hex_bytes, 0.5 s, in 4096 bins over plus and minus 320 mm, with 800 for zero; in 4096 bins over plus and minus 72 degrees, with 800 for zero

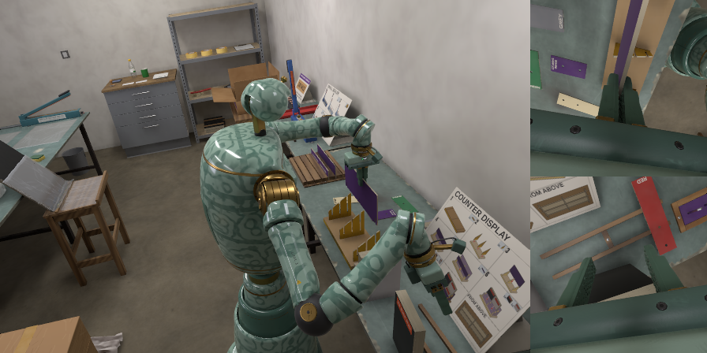R 329 730 621, 34 92 -21, -4 -21 -98, 60. L 264 693 1140, 2 100 0, -98 2 -17, 3. Base. Camera 933, -6 48 87, 99 13 0

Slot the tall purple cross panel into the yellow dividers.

80080080080080080074682E80C86F7E37FE802FEF800800800
